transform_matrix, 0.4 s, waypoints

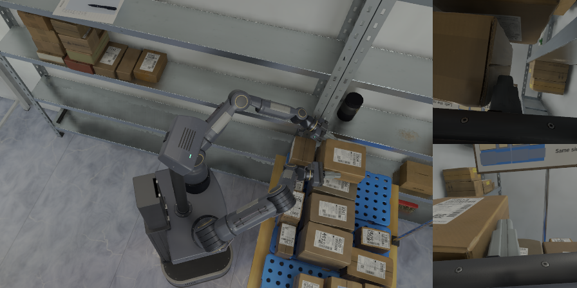R 711 -67 1102, 94 -33 4, -33 -94 2, 0. L 775 114 1108, 72 -61 -34, 63 78 -6, 0. Base. Camera -42 -552 2583, 14 46 -87, 97 -25 2
right matrix: -0.034 -0.330 0.943 0.711 0.029 -0.944 -0.329 -0.067 0.999 0.016 0.042 1.102; gripper: 0.000
left matrix: -0.300 0.626 0.720 0.775 0.170 0.778 -0.605 0.114 -0.939 -0.059 -0.340 1.108; gripper: 0.000
base: 0.000 0.000 0.000

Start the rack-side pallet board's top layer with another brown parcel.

right matrix: -0.042 -0.314 0.949 0.716 0.026 -0.949 -0.313 -0.051 0.999 0.012 0.048 1.100
left matrix: -0.292 0.660 0.693 0.775 0.177 0.749 -0.639 0.104 -0.940 -0.064 -0.335 1.103
